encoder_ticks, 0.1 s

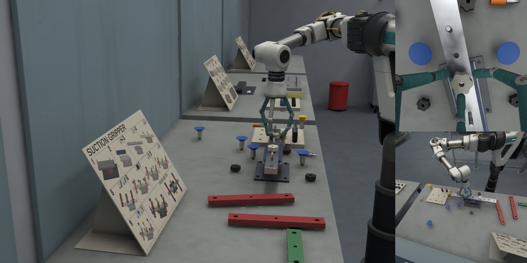R joints 86 109 -102 132 -100 78 91, 224 -414 120, -1 0 -100, -38 93 0, 43, tips 0 -28 199, 25 14 199, -24 14 199. Torso joints 458. Base. Camera 907 1117 603, -24 -93 -27, -97 25 0
3022,3293,890,3548,908,2930,3085,43,0,-28,199,25,14,199,-24,14,199,458,0,0,2048

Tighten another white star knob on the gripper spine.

2999,3292,907,3549,908,2920,2679,43,0,-28,199,25,15,199,-24,14,199,458,0,0,2048
